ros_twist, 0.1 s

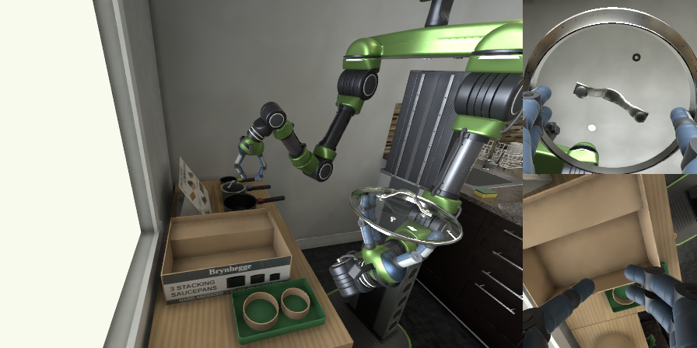R 567 -213 404, 0 -1 -100, -89 46 0, 30, tips 0 -24 145, 12 23 147, -12 23 147. L 504 300 516, 0 1 100, 0 100 -1, 122, tips 0 72 147, 12 -67 149, -12 -68 149. Base. Camera 923 515 768, -44 -80 -40, -88 47 3

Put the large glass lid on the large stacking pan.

right_twist: {linear: {x: 0.044, y: 0.241, z: 0.121}, angular: {x: -0.04, y: -0.01, z: 0.35}}
right_gripper: {position: 0.030}
right_thumb: {thumb_x: 0.000, thumb_y: 0.000, thumb_z: 0.000}
right_index: {index_x: 0.000, index_y: 0.000, index_z: 0.000}
right_middle: {middle_x: 0.000, middle_y: 0.000, middle_z: 0.000}
left_twist: {linear: {x: 0.000, y: 0.003, z: -0.001}, angular: {x: 0.00, y: 0.00, z: 0.00}}
left_gripper: {position: 0.126}
left_thumb: {thumb_x: 0.000, thumb_y: 0.000, thumb_z: 0.000}
left_index: {index_x: 0.000, index_y: 0.000, index_z: 0.000}
left_middle: {middle_x: 0.000, middle_y: 0.000, middle_z: 0.000}
cmd_vel: {linear: {x: 0.000, y: 0.000}, angular: {z: 0.00}}
